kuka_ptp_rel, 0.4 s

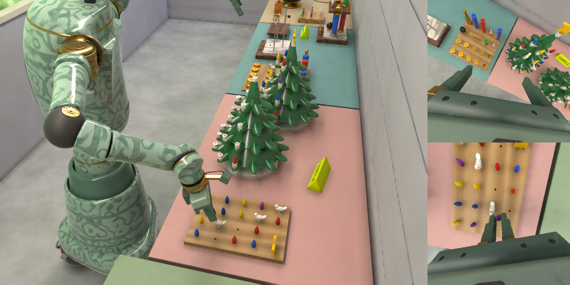R joints 94 88 -111 99 96 -53 25, 439 -526 84, 32 2 -95, 4 -100 -1, 12. L joints 132 50 -107 95 118 -88 68, 599 278 404, 50 -4 -87, -6 -100 1, 110. Torso joints 287. Base. Camera 399 -1304 901, 5 81 -59, 100 -6 -1

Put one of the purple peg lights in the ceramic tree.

R: PTP_REL {A1 -0.90, A2 -1.52, A3 3.15, A4 14.45, A5 -7.36, A6 -5.74, A7 10.64}
R: GRIP(6.4)
